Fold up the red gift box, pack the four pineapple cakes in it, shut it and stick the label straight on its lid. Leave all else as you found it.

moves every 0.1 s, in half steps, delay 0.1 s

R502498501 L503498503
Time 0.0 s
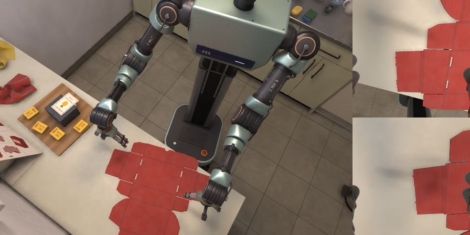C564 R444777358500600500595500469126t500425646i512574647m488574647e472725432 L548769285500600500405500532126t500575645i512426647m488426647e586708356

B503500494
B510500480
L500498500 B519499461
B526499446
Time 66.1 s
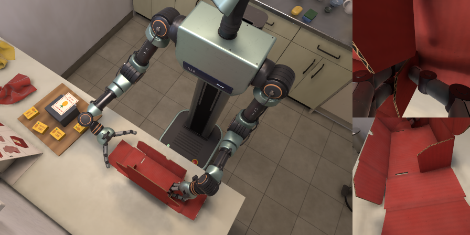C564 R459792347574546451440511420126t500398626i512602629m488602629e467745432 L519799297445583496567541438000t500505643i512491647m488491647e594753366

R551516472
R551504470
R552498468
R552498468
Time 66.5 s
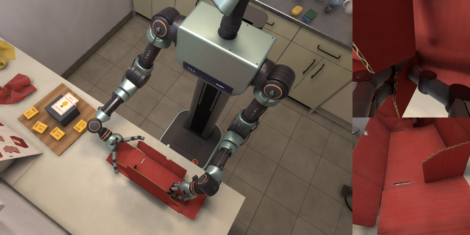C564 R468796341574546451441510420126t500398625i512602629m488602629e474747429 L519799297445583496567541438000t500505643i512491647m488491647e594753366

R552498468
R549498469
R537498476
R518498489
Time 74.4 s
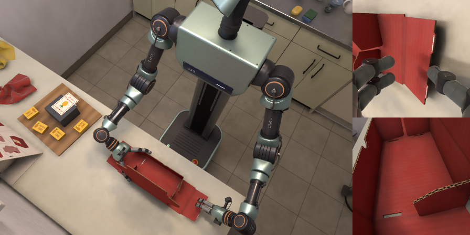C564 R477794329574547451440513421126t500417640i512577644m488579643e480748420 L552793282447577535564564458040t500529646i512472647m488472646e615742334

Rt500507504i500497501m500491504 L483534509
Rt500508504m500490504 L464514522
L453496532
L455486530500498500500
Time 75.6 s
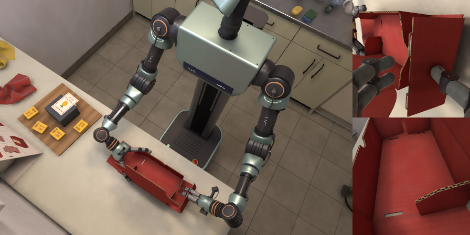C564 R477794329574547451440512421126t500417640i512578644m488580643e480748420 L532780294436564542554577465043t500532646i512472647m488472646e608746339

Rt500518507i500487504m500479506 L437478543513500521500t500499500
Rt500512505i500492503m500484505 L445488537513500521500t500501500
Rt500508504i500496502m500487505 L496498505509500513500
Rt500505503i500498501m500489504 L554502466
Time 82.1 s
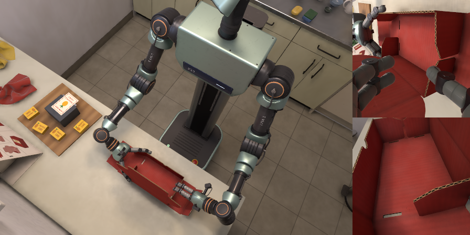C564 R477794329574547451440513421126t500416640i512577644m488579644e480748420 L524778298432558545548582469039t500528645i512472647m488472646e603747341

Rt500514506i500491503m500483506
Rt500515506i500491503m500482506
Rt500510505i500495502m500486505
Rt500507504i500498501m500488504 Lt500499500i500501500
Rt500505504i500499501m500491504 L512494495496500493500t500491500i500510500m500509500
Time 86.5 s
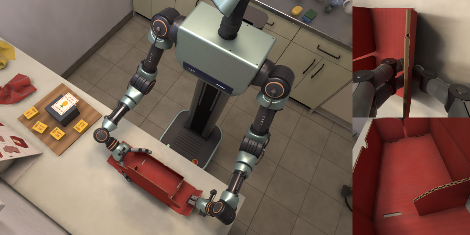C564 R477794329574547451440513421126t500415640i512578644m488579643e480748420 L541799288461588526574547452000t500507645i512493647m488493646e603747342

Rt500506503m500493502 L491458508
Rt500507503m500491503 L486458510
Rt500511505i500494502m500488504 L481460513
Rt500518508i500489504m500483506 L479462514
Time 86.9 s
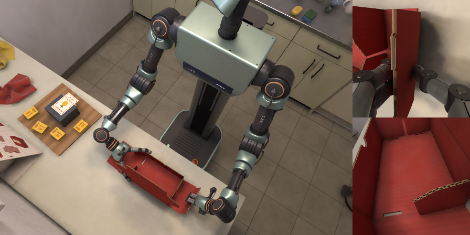C564 R477794329574547452440513421126t500416639i512578643m488579643e480748420 L539791289461589525574547452000t500507645i512493647m488492646e602747342

Rt500522509i500485505m500479507 L476466518
Rt500523509i500485505m500477507 L471470518
Rt500515507i500490504m500483506 L469472520
Rt500510505i500494503m500487505 L466476523
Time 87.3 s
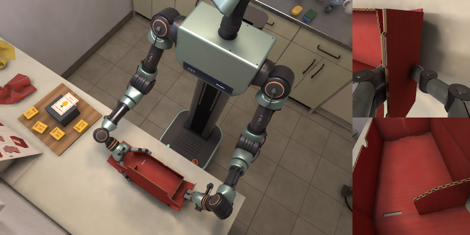C564 R477794329574547452440512421126t500419641i512576644m488578644e480748420 L534784292461589525574546452000t500507645i512492647m488491647e599747343

Rt500507504i500496502m500489505 L465480525
Rt500505503i500498501m500491504 L463484524
Ri500498501 L463490524
Rt500505503i500499501m500493503 L466494523
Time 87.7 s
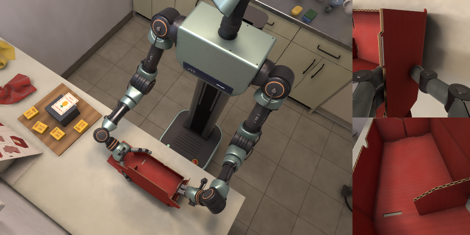C564 R477794329574547451440512421126t500417640i512577644m488579644e480748420 L527780297461589525574546452000t500507645i512492647m488491647e592748346

Rt500505502i500500501m500495502 L478496516t500487494i500515493m500512494
Rt500505502i500499500
hold
hold
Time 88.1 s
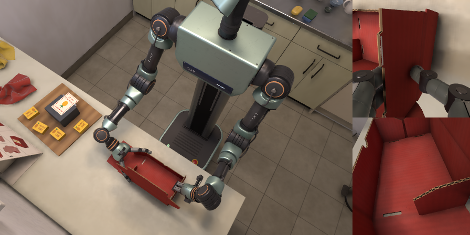C564 R477794329574547451440512421126t500416640i512579644m488580643e480748420 L523780299461589525574546452000t500507645i512492647m488491647e588748349

Rt500507504i500496502m500491503
Rt500513506i500491504m500486505 L502500501t500492496i500510495m500508496
Rt500519508i500487505m500482506 L508500494501500502500t500498499i500502499m500502499
Rt500517507i500488504m500483506 L516500488503502503500t500501500i500499500m500499500
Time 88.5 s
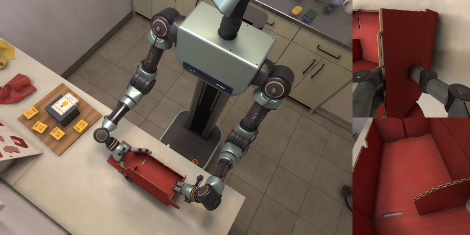C564 R477794329574547451440512421126t500418641i512577644m488579643e480748420 L524780299461588526574547452000t500507645i512491647m488491647e588748349

Ri500490504 L521500486503502503500t500503500i500498500m500498500
Rt500513506 L521502486503500505500t500504500i500497500m500497500
Rt500510505i500493503m500487505 L521502486504500507500t500506500i500495499m500495499
Rt500507503i500495502m500489504 L523500486505500510500t500515500i500486499m500487500
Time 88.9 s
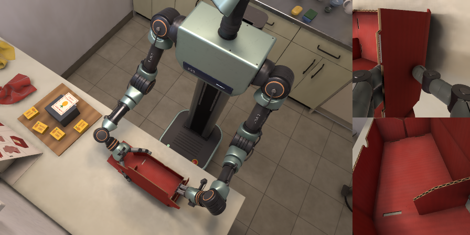C564 R477794329574547451440512421126t500419641i512577644m488579644e480748420 L527780296459587528572550453006t500511645i512488648m488488647e592748346

Rt500506503i500496502m500490504 L526498485509500513500t500522500i500483499m500484500
Rt500505503i500498501m500492504 L527496485512500516500t500517500i500487500m500487500
Rt500504503m500493503 L526486485518500524500t500507500i500493500m500493500
Rt500504502i500499500m500494502 L521478487520500531500
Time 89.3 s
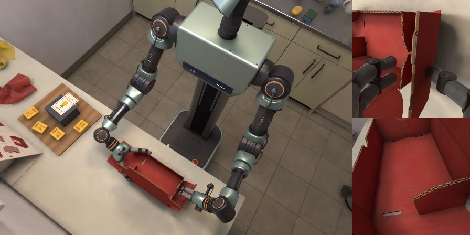C564 R477794329574547451440512421126t500417641i512578644m488579644e480748420 L532780293450580534567560456040t500531645i512473647m488473647e601746341

Rt500504502i500499500m500496501 L521474487521500536500t500498500
Rt500503502i500501500m500498501 L528478483521500534500
Rt500504502i500499500m500496502 L551494470518500529500
Rt500507503i500496501m500493503 L570512455516500524500
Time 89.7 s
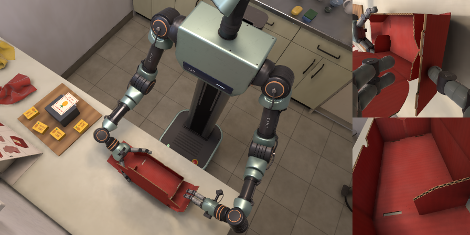C564 R477794329574547451440512421126t500416640i512580643m488580643e480748420 L537775289434560544550580467040t500529645i512472647m488472647e611743335

Ri500494502m500491503 L578526449513500519500
Ri500494503m500491504 L568540456510500516500
Rt500511505i500492504m500487505 L536564478
Rt500517507i500487505m500482506 L509572497
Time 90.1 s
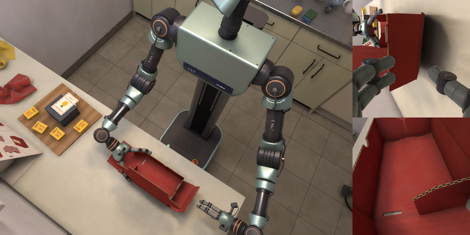C564 R477794329574547451440512421126t500418641i512578644m488579643e480748420 L551782280427547549539588474040t500529645i512472647m488472647e615737327

L498548506
Rt500515506i500488504 L499516504
Rt500512505i500491503m500485505
Rt500508504i500494502m500489504
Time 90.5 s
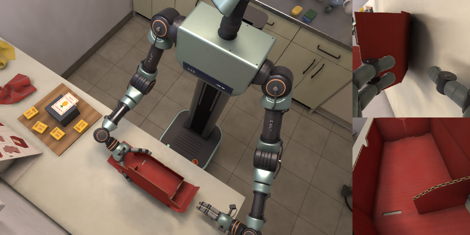C564 R477794329573547451440512421126t500419641i512576645m488578644e480748420 L552790280427547549539588474040t500529645i512472647m488472647e611735324

Rt500505503i500497501m500492503
Rt500503502i500499500m500495502 L499498502
Rt500503502i500500501m500496502 L486498510
Rt500503502i500500501m500496502 L466500523
Ri500499501 L451500531
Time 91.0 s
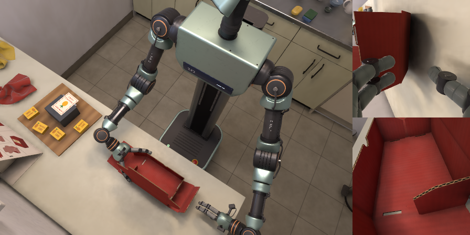C564 R477794329574547451440512421126t500417641i512579644m488580643e480748420 L550790281427547549540588474040t500529645i512472647m488472647e611736325

Rt500503502m500497502 L446498532
Ri500499500m500497501 L451492531
L453484532
L455480532
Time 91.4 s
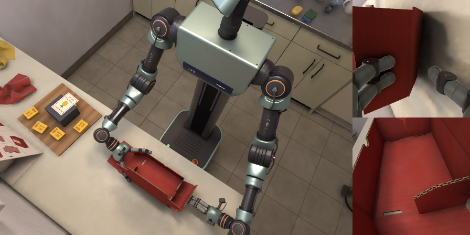C564 R477794329574547451440512421126t500416640i512580643m488580643e480748420 L539790287427548549540588474040t500529645i512472647m488472647e608740330

Ri500497501m500495502 L455480532
Rt500507503i500495502m500492503 L454486534
Rt500509504i500493503m500491504 L452490533
Rt500509504i500493503m500490504 L457494531502502501500
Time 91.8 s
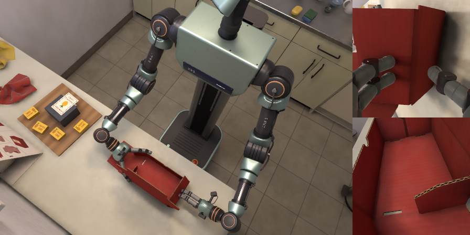C564 R477794329574547451440512421126t500417641i512579643m488580643e480748420 L530787293427548549540588474040t500529645i512472647m488472647e606744336

Rt500511505i500491504m500487505 L462496528
Rt500512505i500491503m500486505 L473498519
Rt500511505
Rt500510504i500492503m500487505
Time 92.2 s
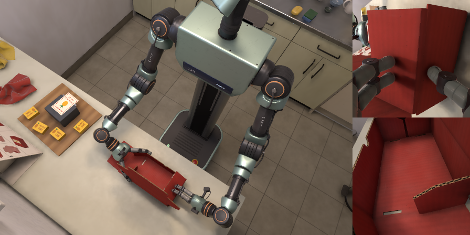C564 R477794329574547451440512421126t500419642i512577644m488579643e480748420 L523786298427547550539588474040t500529645i512472647m488472647e601745339

Rt500509504i500493503
Rt500508504
Lt500500501
Rt500506503i500495502m500489504 Lt500501501i500503500m500503500
Rt500506503i500496502m500491504 L497502503492500491500t500497500i500503499m500503499
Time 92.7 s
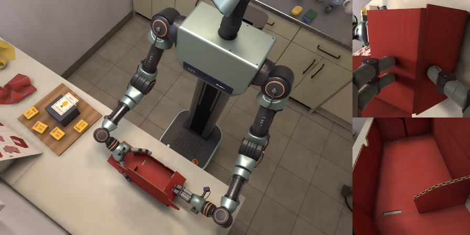C564 R477794329573547451440512421126t500418641i512577644m488579644e480748420 L523786298427547550539588474040t500529645i512472647m488472647e601745339

Rt500505502i500498501m500493503 L496504505485500481500t500495499i500505499m500505499
Rt500504502m500494503 L494506506481500473500t500494499i500505499m500505499
Ri500498501 L494508506480500471500t500495499m500505499
L492510506482500471500t500496499i500504499
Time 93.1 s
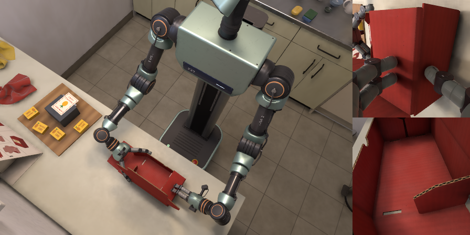C564 R477795329573547451440512421126t500418641i512578644m488580643e480748420 L522787298435561544551579466032t500525645i512475646m488475646e600747341

L494516506485500474500i500505499m500504499
Rt500504502 L494524506486500479500m500504499
L494532506488500484500
Rt500503502m500494502 L496534505487500481500m500503500
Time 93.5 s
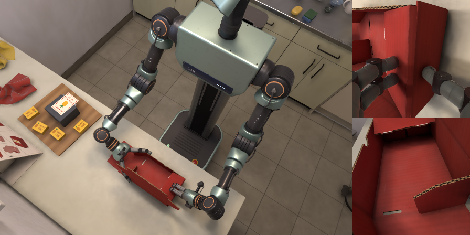C564 R477795329573547451440512421126t500418641i512579644m488580643e480748420 L521791299446576536563565457028t500522644i512477646m488477645e595748345

Rt500504502 L496534505485500474500
Ri500496502m500493503 L496530505485500474500t500498500i500504500m500504500
Rt500506503m500492503 L496526505486500479500t500497500i500505499m500505499
Rt500507503i500494502m500491503 L499516504490500486500t500496500i500506499m500506499
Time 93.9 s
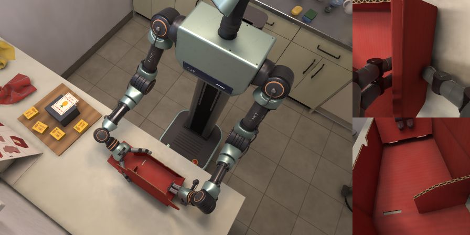C564 R477795329573547451440512421126t500417641i512579644m488580643e480748420 L520797299459587528572550452026t500522644i512478646m488478646e589748349

Rm500490504 Lt500495499i500506499m500506499
Ri500494502 Lt500497500i500504500m500504500
Rt500508504i500492503m500488505 Lt500499500i500502500m500501500
Rt500513506i500489504m500484506 L499502504t500501501i500500501m500499501
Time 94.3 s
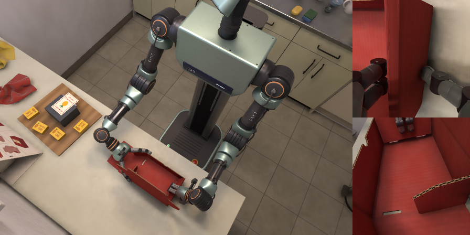C564 R477795329573547451440512421126t500418641i512578644m488579643e480748420 L521799299463589525574545450021t500520644i512482646m488482646e586748351

Rt500514506i500488504m500483506 Lt500499500i500501500m500501500
Rt500512506i500490504m500485506 L501504502501502502500t500492498i500506498m500506498
Rt500510504i500491503m500486505 L504504499503502503500t500489496i500509497m500509497
Rt500507504i500495503m500490504 L506506500505500506500t500488496i500510497m500510497
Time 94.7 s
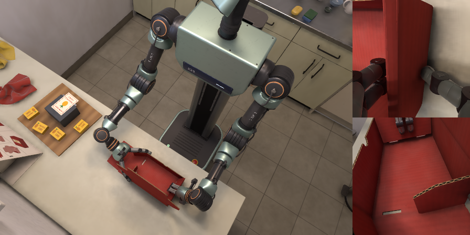C564 R477795329573547451440512421126t500418641i512577644m488579644e480748420 L521799299462589526573546450019t500519644i512482646m488482646e586748351

Rt500506503i500495502 L506504500505500506500t500488496i500510497m500509497
Ri500496502m500491503 L507504498505500506500i500511497m500510497
Rt500505502i500497501m500494502 L507504498505500506500t500489496i500512496m500511496
Rt500504502i500499500m500496501 L507506496505500506500t500489496i500513495m500512496
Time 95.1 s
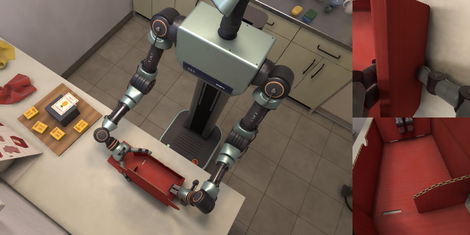C564 R477795329573547451440512421126t500417641i512578644m488579644e480748420 L521800299459587529572550451014t500514643i512484646m488484645e588748350

L507506496503500505500t500489496i500514495m500514495
Rt500505503i500496502m500493503 L507508496t500489496i500515494m500515495
Rt500508504i500493503m500490504 L507512498501500502500
Rt500509504i500492503m500488505 L506514500t500489496i500517494m500516494
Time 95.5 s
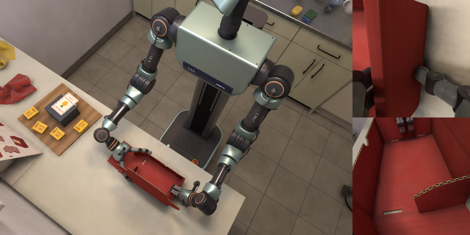C564 R477795329574547451440512421126t500417641i512579644m488580643e480748420 L522800299457585530570553452011t500512642i512484645m488484645e590748348

Ri500492503 L504516499
Rt500507504 Lt500490496i500518493m500518493
Rt500508504i500492503m500488505 L504514501t500490496i500519492
hold
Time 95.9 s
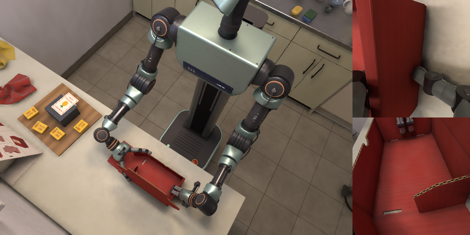C564 R477795330573547451440512421126t500418641i512578644m488579643e480748420 L522801298456585530570553452008t500509641i512484646m488484645e590748348

hold
Rt500506502i500495502m500491503 L498510506492500485500
Rt500502501i500498501m500497501 L495508509485500474500t500492497m500518492
Rt500499500i500501500m500501500 L495506509487500481500
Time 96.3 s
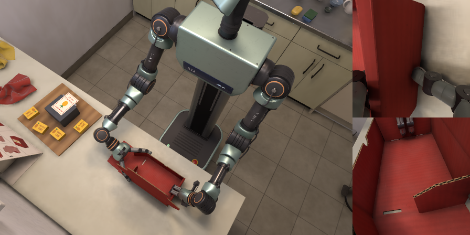C564 R477795329573547451440512421126t500418641i512578644m488579643e480748420 L522801298461588527573547450006t500509641i512486645m488486645e589748349

R499498502t500498499i500502499m500502499
R484494512t500497498i500503498m500503498 L498510506501500498500
R466488523t500497497i500504497m500504497 Lt500490496m500514494
R455484530t500492494i500509494m500509494
